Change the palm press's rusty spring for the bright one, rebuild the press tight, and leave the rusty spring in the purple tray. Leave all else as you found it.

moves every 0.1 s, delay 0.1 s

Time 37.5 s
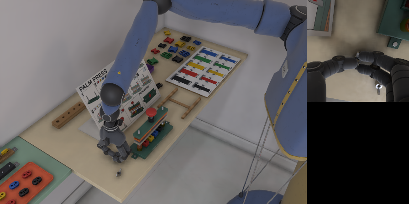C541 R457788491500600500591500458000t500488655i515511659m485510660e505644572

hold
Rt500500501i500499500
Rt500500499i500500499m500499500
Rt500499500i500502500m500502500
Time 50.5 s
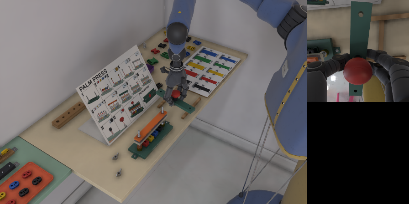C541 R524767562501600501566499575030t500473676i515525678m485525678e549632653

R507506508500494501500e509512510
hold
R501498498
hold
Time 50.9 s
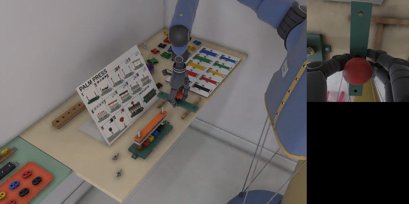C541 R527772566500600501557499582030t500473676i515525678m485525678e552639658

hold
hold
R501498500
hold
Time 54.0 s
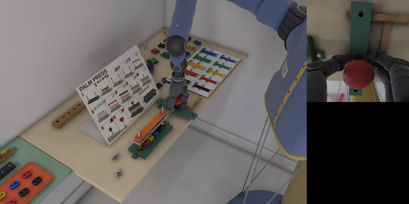C541 R527783566501600502557498582033t500471676i515527678m485527678e548646656

Rt500496500i500505500m500505500
Rt500487500i500512500m500512500
Rt500489500
hold
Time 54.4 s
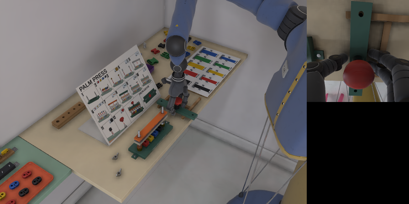C541 R527783566501600502557498582050t500463676i515535678m485535678e548646656

hold
hold
Ri500501500m500501500
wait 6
R501490498t500505500i500495500m500495500
R501479498
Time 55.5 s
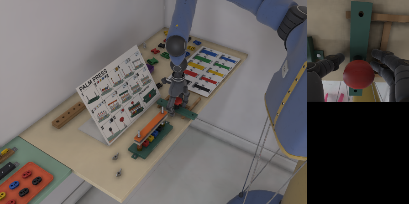C541 R527783566501600502557498582060t500458676i515540678m485540678e548646656

R501466499i500495500m500495500
R500457499m500498500e513475505
R498456497501505500500t500509498i500493498m500493498e510473502
R497462493501510500500t500502500i500498500m500498500e506478500
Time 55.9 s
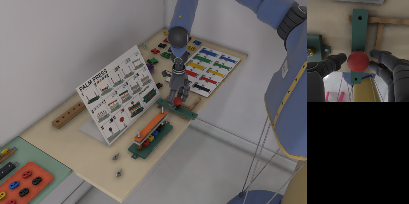C541 R526771566500600501558499582050t500463676i515535678m485536678e552638658

R493472488500515500500t500507499i500494499m500493499e499485494
R489481485500517499500t500497501i500502501m500501501
R488487483500518499500
R488489483500518500500
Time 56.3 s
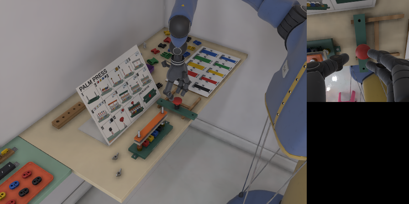C541 R523758561501600501573498569040t500469676i515531678m485530677e551630655

R490491483500518501500i500501500m500502500
R490492484500518501500
R491492484500518500500e491496489
R491493485500518500500e491497488
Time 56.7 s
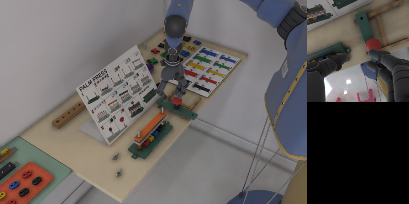C541 R518755555501600501589499546046t500465676i515533678m485533678e546628649

R490493485500518501500e492498490
R491493485500518501500e492499490
R491493484500518500500e491500490
R491494484500518500500e491500490
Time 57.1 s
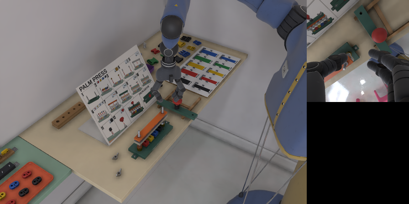C541 R514752548501600501598499520046t500465676i515533678m485534678e542626643

R491494484500518501500e492500491
R492494484500518501500e492500491
R492494483500518500500e491501490
R491495483500518500500e491501489
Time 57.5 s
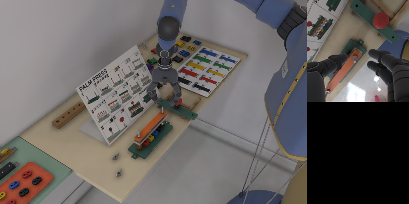C541 R510750543500600501600500496046t500465676i515533678m485534678e537625638

R490496482500518500500e490503488
R490495481500518501500e490503488
R489496479500518501500e489501486
R489498478499518500500e489503485
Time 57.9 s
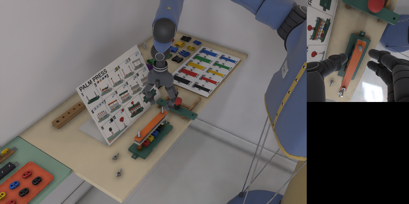C541 R505748534501600501594500466046t500465676i515533678m485534678e532625631

R490500479499516500500
R492501481500513501500
R495500488500507501500
R499499495
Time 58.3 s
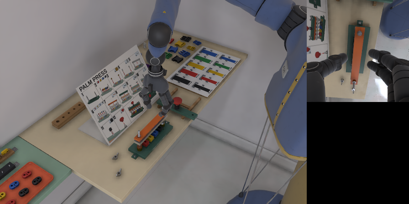C541 R500748526500600500583500445046t500465676i515533678m485534678e527626624

hold
R502499500500500500500
R501500499
R498506495
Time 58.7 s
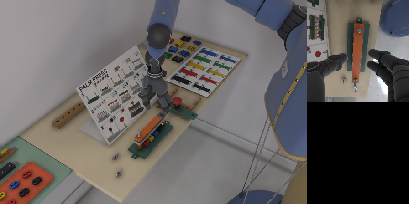C541 R500749525500600500582500443046t500465676i515533678m485534678e527626623

R496513491
R493521488
R492527487500501501500e487519485
R495530490e489519488
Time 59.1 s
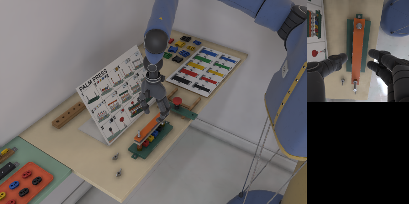C541 R497754522501600500582499443046t500465676i515533678m485534678e523630620

R497528494
R500523498
R500516499
R501510499
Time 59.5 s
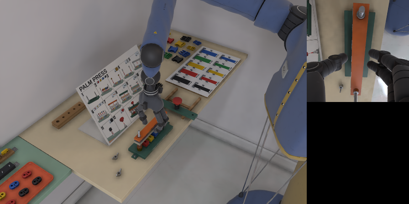C541 R496767519500600500582500442046t500465676i515533678m485534678e519637616

R501506499
R501503499
hold
R501499499
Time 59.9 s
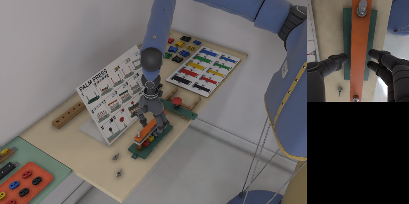C541 R496771519500600500582500442046t500465676i515533678m485534678e519640616

hold
Rt500504500i500496500m500496500
Ri500495500m500495500
Rt500504500i500495500
Rt500504500i500495500m500495500
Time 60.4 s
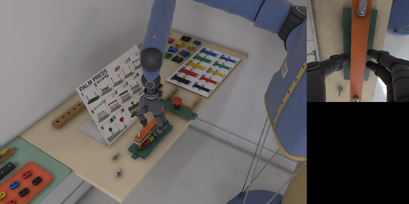C541 R496771519500600500582500442039t500468676i515530678m485530678e519640616

Rt500504500i500495500m500495500
Rt500504500i500495500m500495500
Rt500504500i500495500m500495500
Rt500504500i500501500m500500501
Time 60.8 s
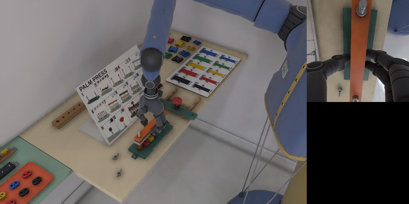C541 R496771519500600500582500442031t500472676i515525678m485526678e519640616

Rt500504499i500496499m500496499
Rt500514495i500488496m500488496
Rt500523490i500480492m500480492
Rt500525489i500479492m500479492
Rt500525489i500479492m500479492
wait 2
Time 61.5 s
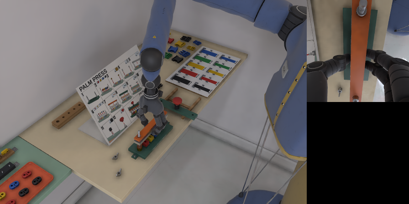C541 R496771519500600500582500442026t500475676i515523677m485524678e519640616

R501494499
R501490499
R501485499
R501483499
R501479499
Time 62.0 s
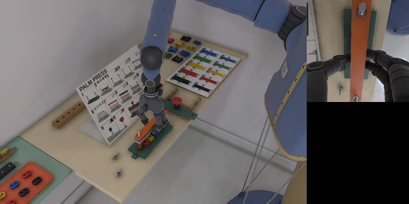C541 R496768519500600500582500442026t500475676i515523678m485524678e519639616

R501477499e504486500
R501475499e504486499
R501475499e505486501
R501475499
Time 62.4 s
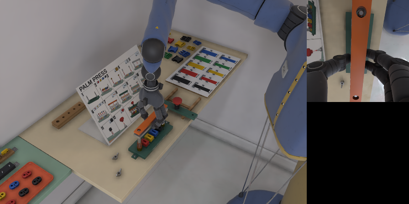C541 R496759519500600500582500442026t500475676i515523678m485524678e521633617

R501477499
R501485498
R501494498
hold
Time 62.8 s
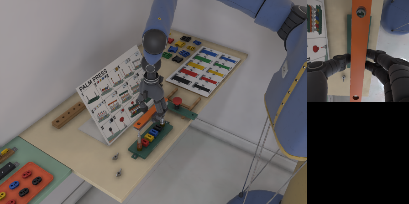C541 R496751519500600499582500442026t500475676i515523678m485524678e523628618

hold
hold
R505491507501497500500
R510486516501493500500
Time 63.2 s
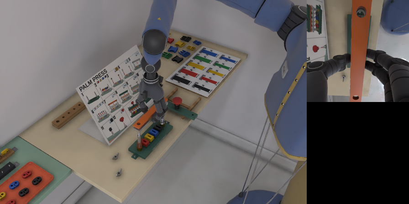C541 R496751519500600500582500442026t500475676i515523678m485524678e523628617

R516487526500488500500
R521492534500484500500e523495534
R523497536500481500500e524497535
R522498534500481500500e524500533
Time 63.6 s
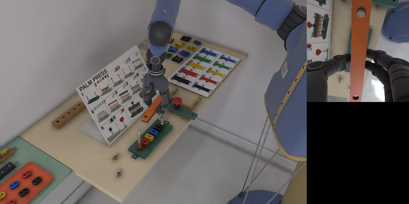C541 R502748530500600500590500457026t500475676i515523678m485524678e530625628

R521498532501481499500e523501531
R520497530501481499500e524502531
R520497529501481500500e524502529
R520498529501481500500e525502528
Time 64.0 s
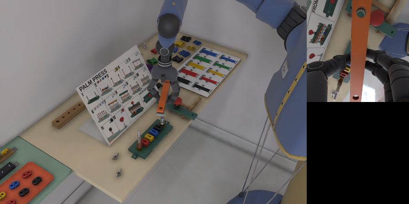C541 R510748545500600500599500485026t500475676i515523678m485524678e540624641

R519499528501480499500e525504528
R518500528500481499500e526506527
R517502528500481500500e527508527
R517504527501481500500e526509527
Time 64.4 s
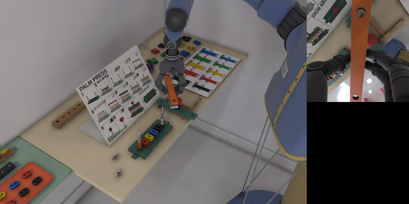C541 R517748556500600501599500511026t500475676i515523678m485524678e551626653

R518506527501481500500e526511524
R518508527501481500500e528512526
R518510527500481500500e529515524
R518512527501481499500e529517526
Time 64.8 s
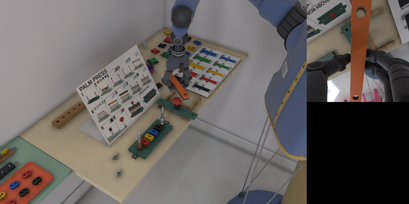C541 R525752570499600501591500542026t500475676i515523678m485524678e562630664

R517515527501481500500e529519524
R518519527501481500500e531521525
R519523528500481500500e534524524
R518526529500482500500e534524521
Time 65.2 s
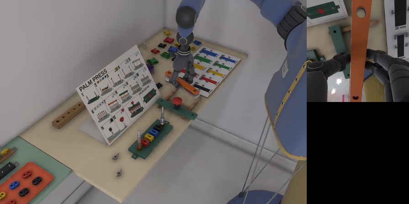C541 R533760583500600501575500566026t500475676i515523678m485524678e574637674

R515523524501485500500e528520518
R512517517501490500500e521516513
R506508508500495500500e513509506
hold
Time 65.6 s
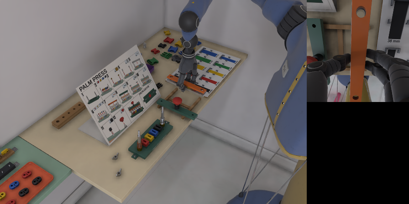C541 R539771594500600501559499581026t500475676i515523678m485524678e585646681

R501497498
hold
hold
R501505499501500500500
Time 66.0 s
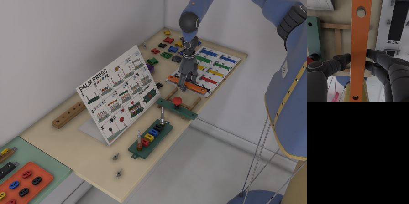C541 R540772594500600501558499582026t500475676i515523678m485524678e587646681

R501513499
R500518499501500499500
R500518500
R501514499
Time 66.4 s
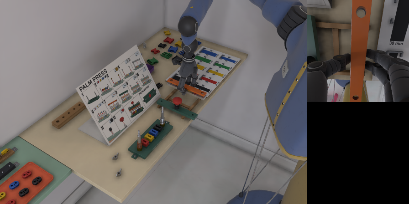C541 R540777594501600502557498582026t500475676i515523678m485524678e583648680

R502509499e503511503
R502505499e505513504
R501503499e506513504
hold
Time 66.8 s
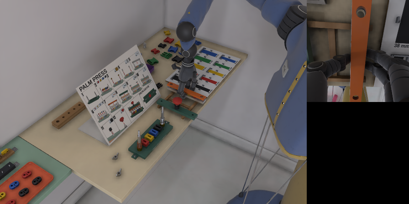C541 R540783594501600503557497582026t500475676i515523678m485524678e582653680

hold
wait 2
R501500499t500513496i500489497m500489497
Rt500500499i500499500m500499500
Rt500498500i500501500m500501500
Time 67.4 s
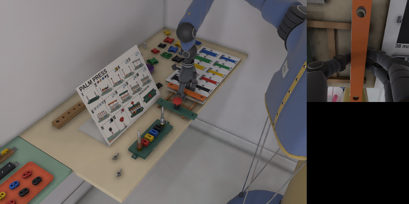C541 R540784594501600502557498582026t500475676i515524678m485524678e582654681

Rt500498500i500503500m500503500
Rt500497500i500504500m500504500
Rt500493501i500508500m500508500
R501498499t500492501
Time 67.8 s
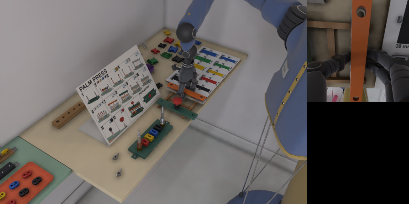C541 R540784594501600502557498582034t500471676i515528678m485528678e582654680

Rt500495501
hold
hold
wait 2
R501489499t500505500i500495500m500495500
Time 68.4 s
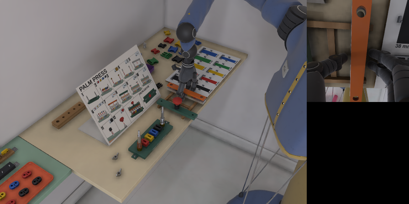C541 R540784594501600502557498582046t500465677i515533678m485534678e582654681

R501478499
R500465498500502500500t500505500i500495500m500495500
R498456495500504500500t500504500i500495500m500495500e509482502
R493455487500509500500t500506498i500496499m500496499e496477494
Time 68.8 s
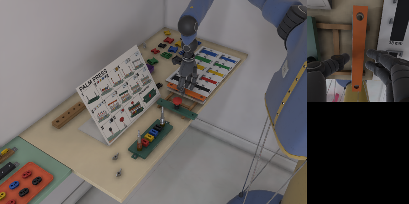C541 R540773594500600502559498581036t500470677i515529678m485529678e585652682

R487458477501513500500t500502500i500498500m500498500
R480466468501516499500t500505499i500496499m500496499
R476474462500518499500t500498501i500501501m500501501
R476483460500518500500t500498501i500500501m500500501
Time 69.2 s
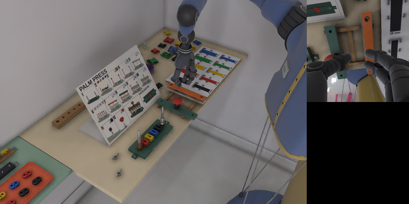C541 R532757584500600502574498567027t500475676i515525677m485525678e577641676

R478489460500518500500e460477468
R479492461500519500500t500499500e463471466
R480492462499519501500e468480467
R481492463499518501500e472490472
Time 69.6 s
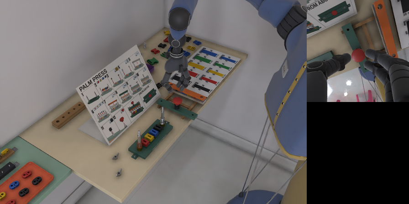C541 R522753567501600502590498543030t500473677i515526679m485526679e558630661

R481491465499518501500e474495473
R480491465499518501500e476495474
R481492465499518501500
R480492465500518501500
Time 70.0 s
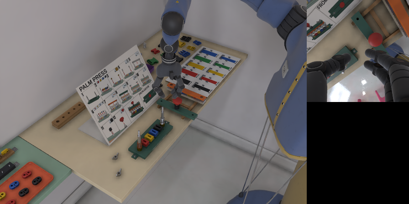C541 R513750552501600501598499517030t500473676i515525679m485526679e546625648

R480493465500518500500
R479494464499518500500
R478495463499518501500e478501469
R478496462500518501500e478499468
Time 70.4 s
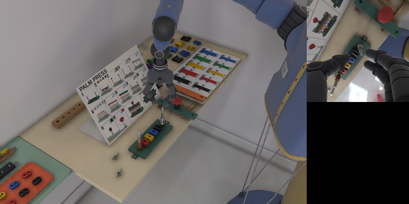C541 R504748536501600501599499490030t500473676i515525679m485526679e535624634

R477498461500519501500e478502467
R475500460500519501500e478506466
R474501458499518501500e480497460
R474502457499517501500e482490455
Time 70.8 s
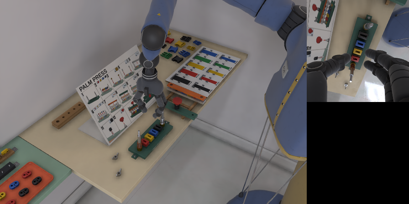C541 R493748520501600501593499463030t500473676i515525679m485526679e524624618

R475503458500515501500e482497458
R480504465500511501500e485506467
R486504474499508501500e489509477
R493502487
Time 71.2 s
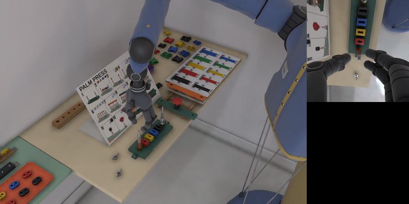C541 R483750503501600501583500445030t500473676i515525679m485526679e517622599

hold
hold
R501499499
hold
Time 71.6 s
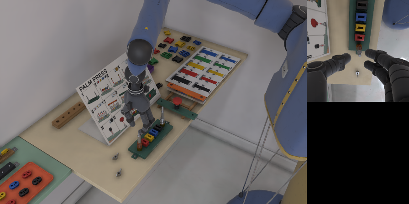C541 R482750502500600500582500443030t500473676i515525679m485526679e515623597

hold
hold
R501499499
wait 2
R501507499
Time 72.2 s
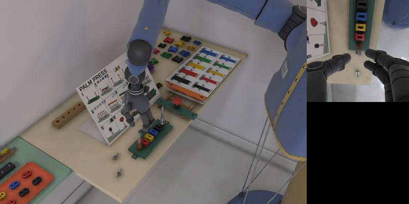C541 R482751501500600500582500443030t500473676i515525679m485526679e515624597

R501516499501501500500
R501526499
R501532499
R501535500e493524497
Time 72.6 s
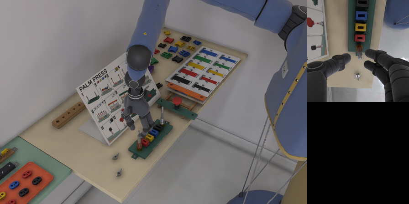C541 R482757501500600501582500442030t500473676i515525679m485526679e513628596

R501533500e494522498
R501526499e495519498
R501519499e496515498
R501513499
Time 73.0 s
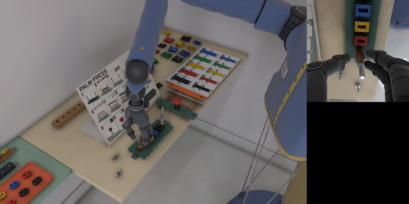C541 R482772501501600501582500442030t500473676i515525679m485526679e511637594

R502509499
hold
R501500499
hold
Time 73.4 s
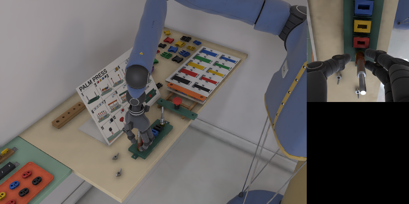C541 R482776502500600501582500442030t500473676i515525679m485526679e510640593

hold
Rt500505500i500494499m500494499
hold
Ri500494499m500494499
Rt500505500i500495500m500495500
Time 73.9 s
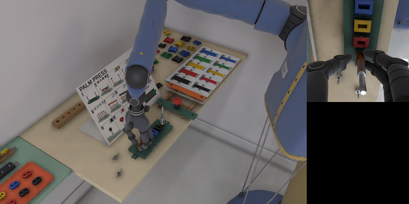C541 R482776501500600501582500442022t500477676i515521678m485521678e510640593

Ri500496500m500496500
Rt500504500i500496500m500496500
Rt500504500i500495500m500495500
Rt500504500m500501500
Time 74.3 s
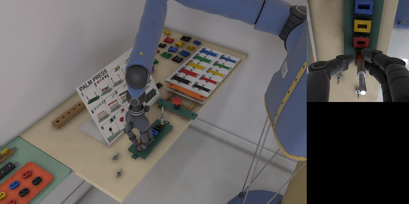C541 R482776501500600501582500442013t500481676i515517678m485517678e510640593

Rt500504500i500501500m500501500
Rt500501499i500498499m500497499
Rt500504498i500495498m500493498
Rt500505498i500493498m500492498
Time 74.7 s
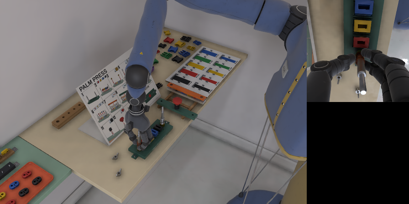C541 R482776501500600501582500442010t500484676i515516678m485517678e510640594

Rt500505498
Rt500506498i500494498
Rm500493498
Ri500494498
Rt500507497
R501496499t500508497i500493497m500492497
R501491499
R500487499
